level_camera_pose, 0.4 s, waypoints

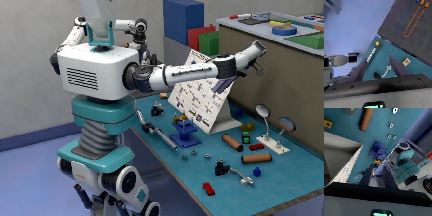R 223 677 1665, -67 74 6, -56 -45 -69, 36. L -188 690 2057, -22 97 11, 45 0 89, 81. Base. Camera 930, -2 41 91, 100 5 0
R556669666433574506444455431036 L453673764478597511545500589081 B500500500

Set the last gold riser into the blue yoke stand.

R570676674434560545425450456036
